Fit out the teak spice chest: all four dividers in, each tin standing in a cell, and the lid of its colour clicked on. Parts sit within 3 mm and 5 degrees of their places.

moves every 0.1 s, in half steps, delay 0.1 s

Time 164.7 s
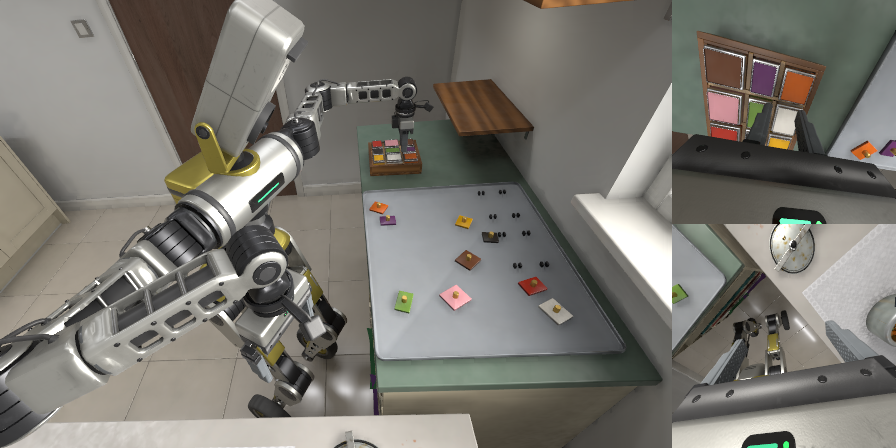C543 R472632318500600500451500413110e409589285 L554668525500600500498500400033e480614527

L587508395500496500500
L576506406
L557504428
L536502458499500498497
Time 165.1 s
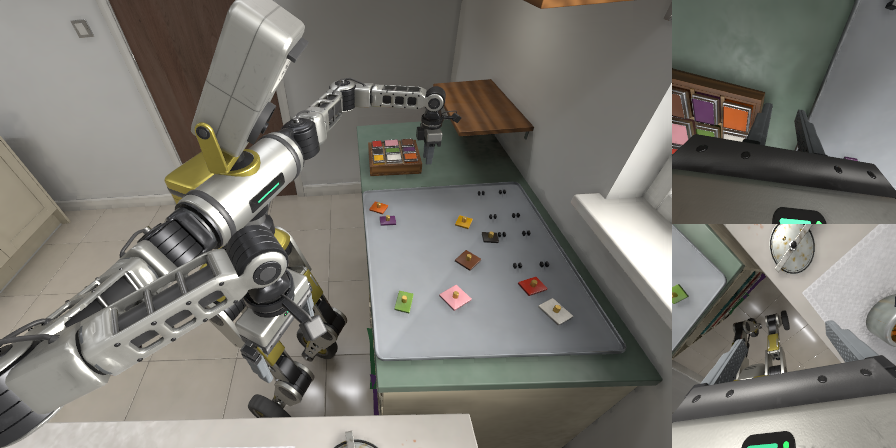C543 R472632318500600500451500413110e409589285 L572670505499600501500501400033e500612521

L516500482
hold
hold
hold
hold
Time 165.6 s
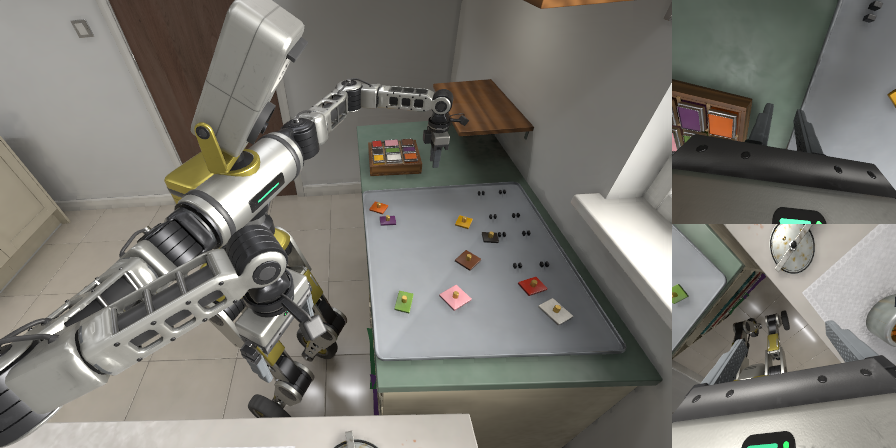C543 R472632318500600500451500413110e409589285 L575670501500600500500500400030e505612519

hold
B500500496
B501500485
B501500470
R499500498 L501500497 B502500455
L501500497 B502500443
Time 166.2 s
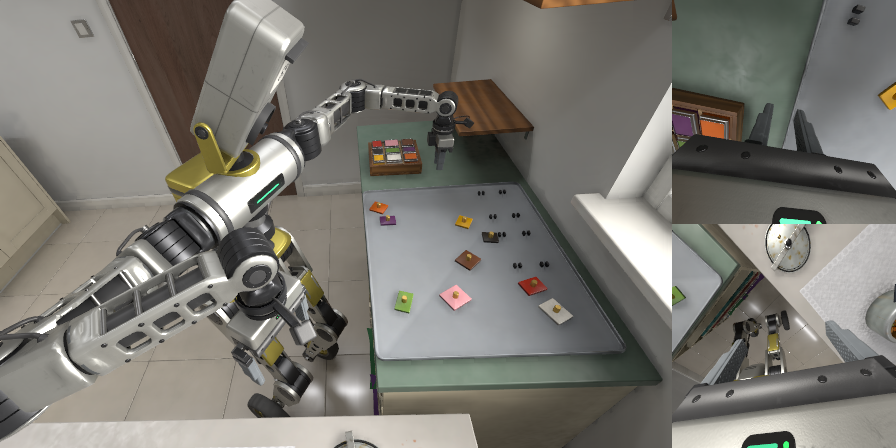C543 R468632316500600500447500415110e404589286 L579670495500600500496500400030e510612516

L501500497 B503500434
L501500497 B503500429
B503500429
R498500501 B502500433
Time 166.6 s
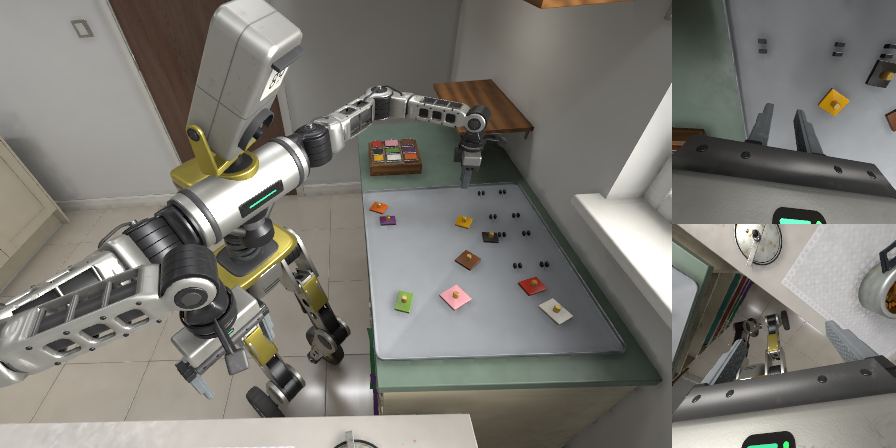C543 R451632310500600500432500427110e382589293 L593670464500600500477500403030e529612498

R498500501 B502499440
B502499450
B502500464
R502500499 L501500502 B501501480
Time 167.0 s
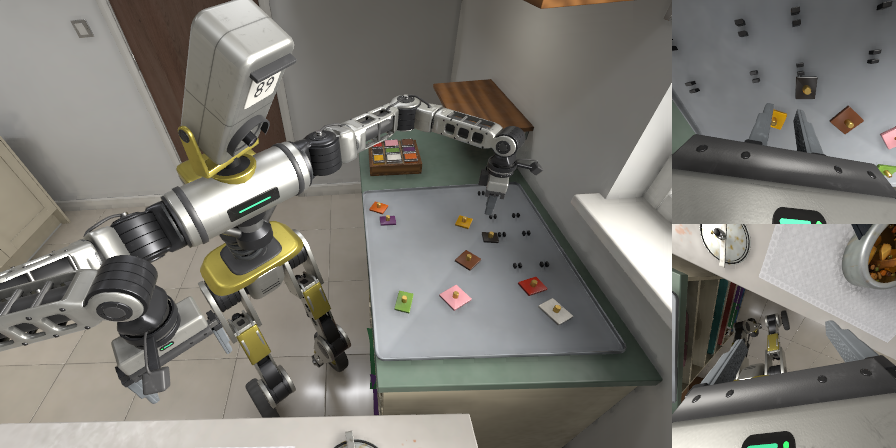C543 R433632308500600500420500440110e362589304 L601670434500600500460500409030e544612479

R503500501 L500500504
R503500501 L500500504
hold
hold
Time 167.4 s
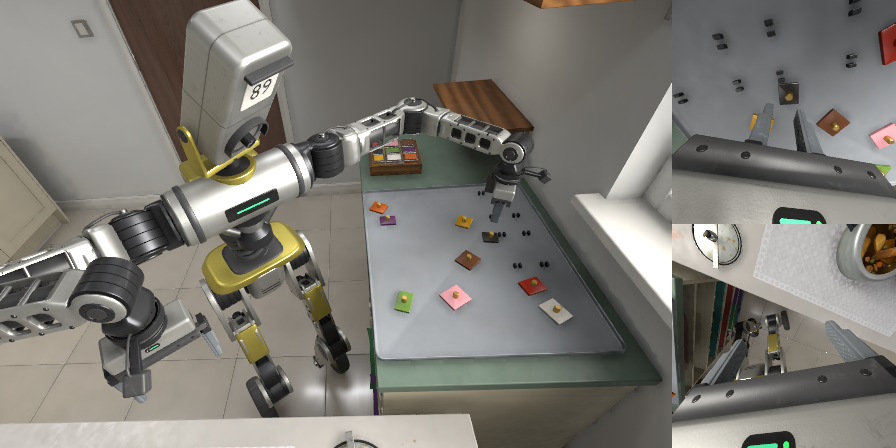C543 R430632308500600500418500443110e359589306 L602670428500600500457500410030e547612475

hold
L506502475
L512502444
L520504412500498500500
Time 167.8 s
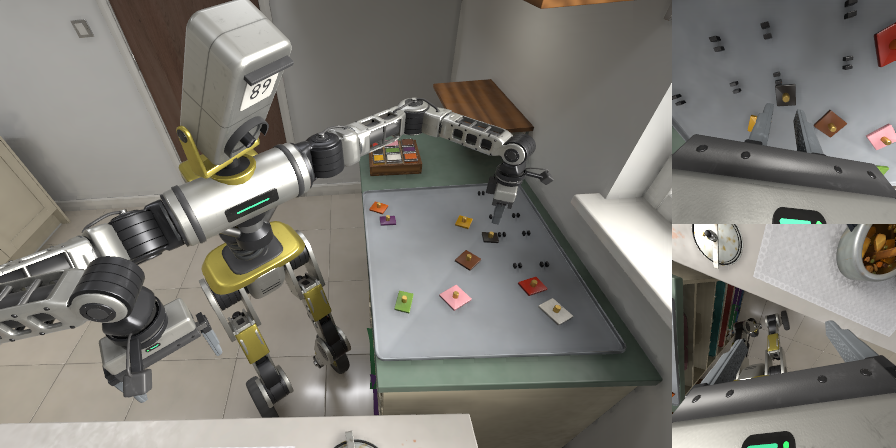C543 R430632308500600500418500443110e359589306 L602670427500600500457500410030e548612474

L525506394
L526506383500496500500
L526504383
L524504402
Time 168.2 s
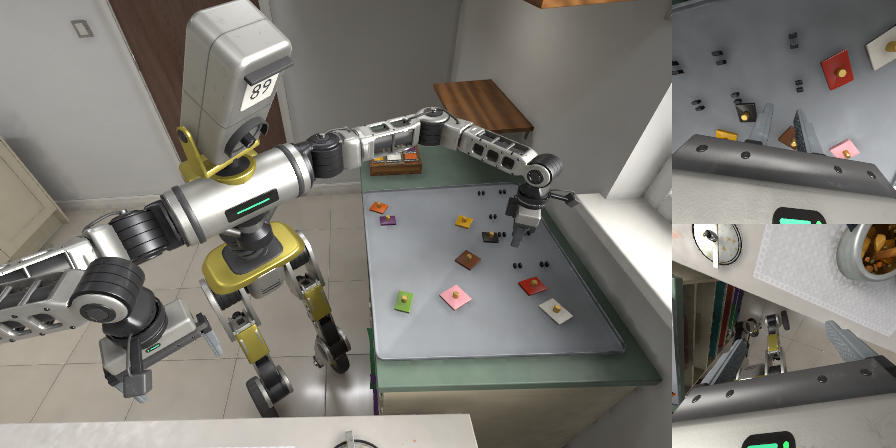C543 R430632308500600500418500443110e359589306 L607671405500600500458500409030e557611457

L519504421
L516506438499498498500e512498433
L513514446e507498442
L510526458
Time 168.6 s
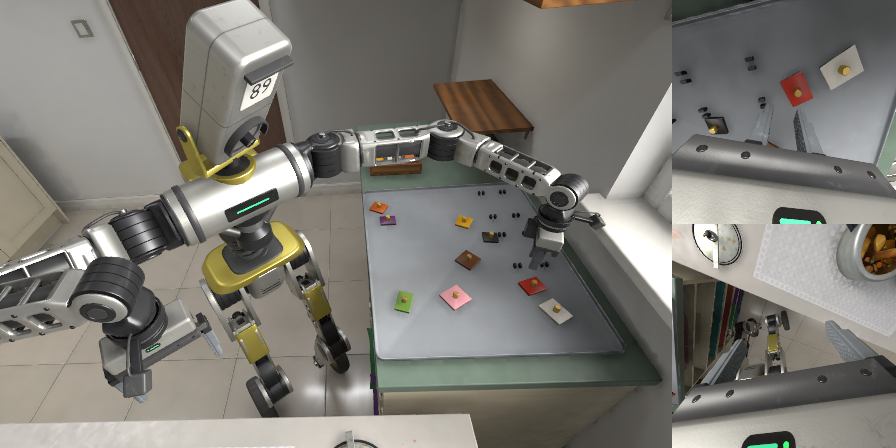C543 R430632308500600500418500443110e359589306 L612672387500600500459500409030e561612438

L507536473
L505526487
L500510496
L500500500
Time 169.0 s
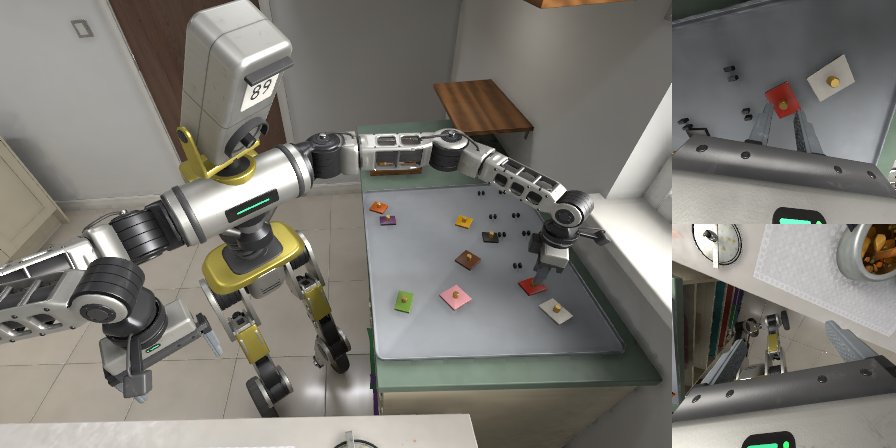C543 R430632308500600500418500443110e359589306 L613678381500600500459500409030e562614430

hold
L501504502
L501520502
L500536504499498503500
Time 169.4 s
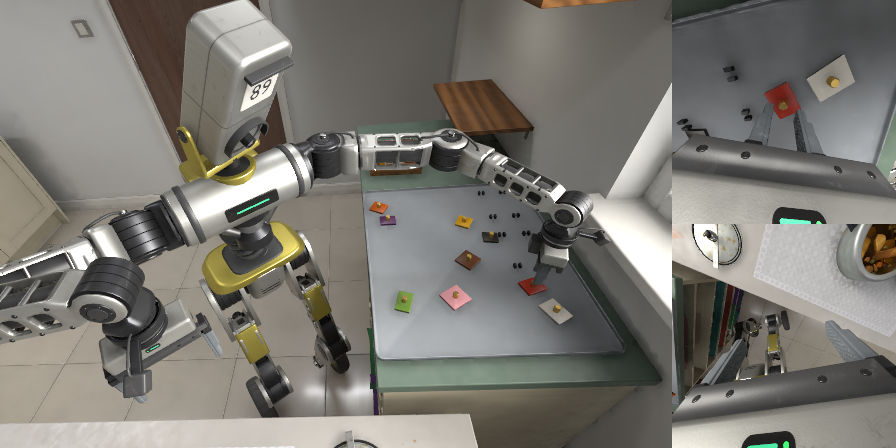C543 R430632308500600500418500443110e359589306 L613678381500600500459500409030e562614430

L500542504
L501534502
L500520500
hold
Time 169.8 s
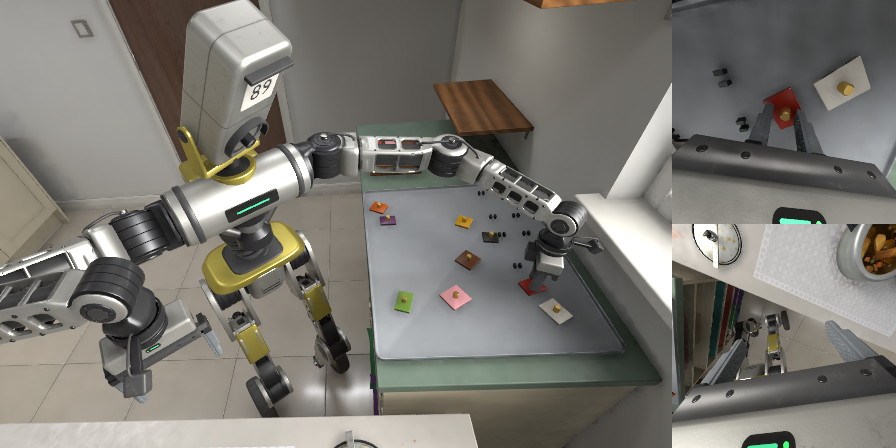C543 R430632308500600500418500443110e359589306 L613686382499600500460499408030e561617429

hold
L500498500499500498470
hold
L500500500
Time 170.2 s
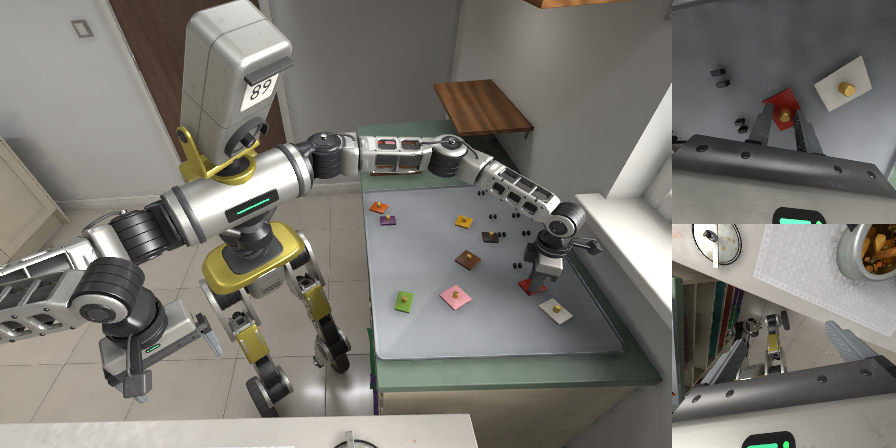C543 R430632308500600500418500443110e359589306 L613687381500600499460499408030e561618430

hold
hold
hold
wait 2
L500474500
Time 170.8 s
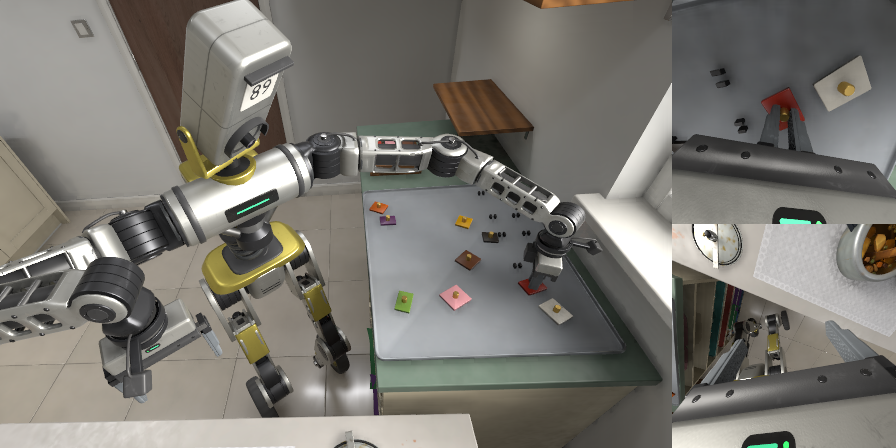C543 R430632308500600500418500443110e359589306 L613687381500600499460499408013e561618430

L501442502
L497412512500498500500
L490402531501494502500
L480424568501484502500e492470578
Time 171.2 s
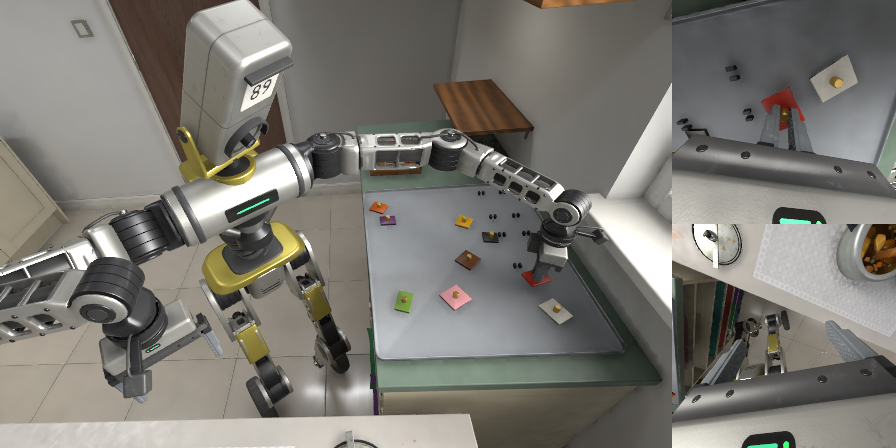C543 R430632308500600500418500443110e359589306 L613676382500600499461499408013e562614433

L471458601500478500500e481482609
L466484619500474500500
L464496624499472503500
L464500624499472503500
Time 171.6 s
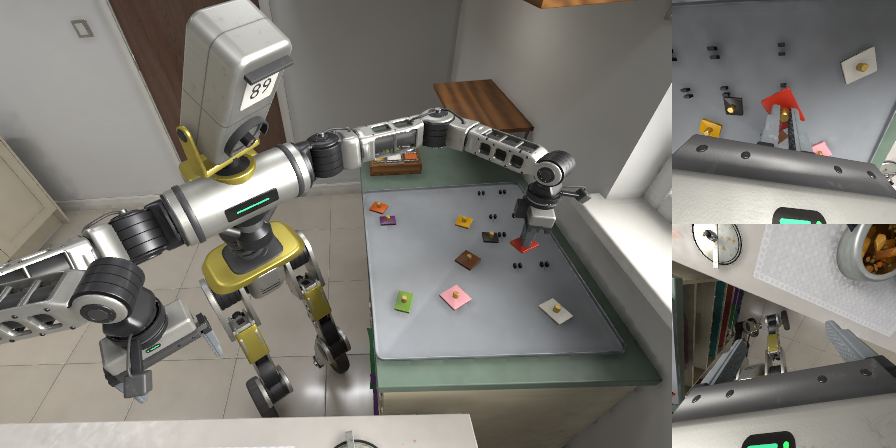C543 R430632308500600500418500443110e359589306 L608665401501600499474500403013e558610454

L464502624500472500500
L464502619500474500500
L467500611501476502500e438512576
L472500589501480502500e449514556
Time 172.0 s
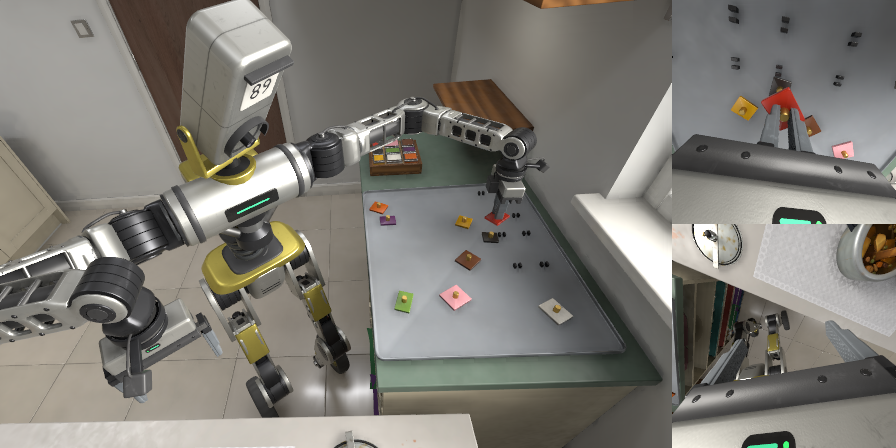C543 R430632308500600500418500443110e359589306 L601665424501600499492499400013e546612476

L480502564501486502500
L491500533500492500500
hold
hold
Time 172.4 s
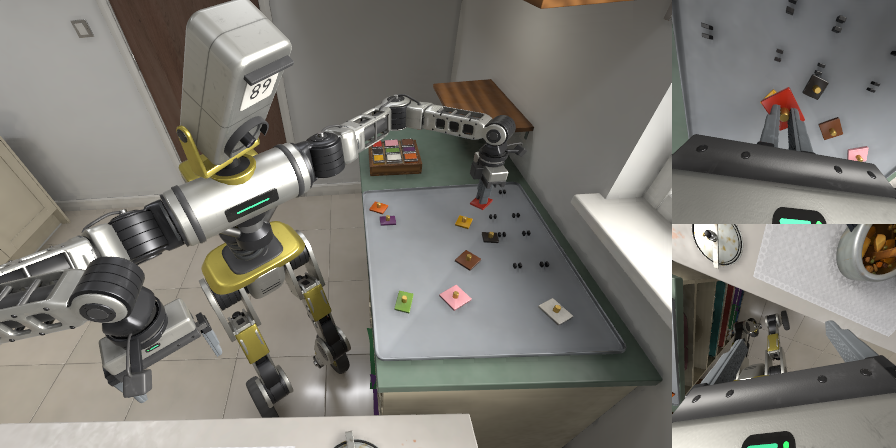C543 R430632308500600500418500443110e359589306 L595665441500600499505499400013e537614485

hold
B500500501
B498500510
B495500525
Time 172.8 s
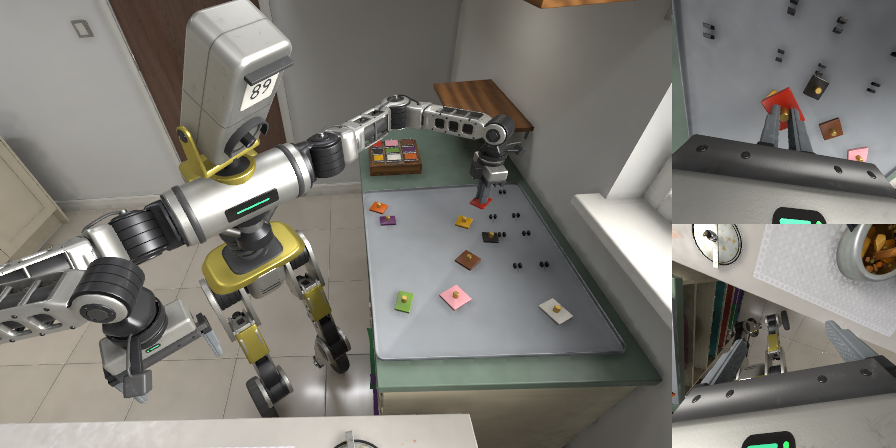C543 R430632308500600500418500443110e359589306 L595665442501600499506499400013e537614485

L500500504 B491500542
R501498502 B489499556
R503500501 B487499564
L498500501 B487499567
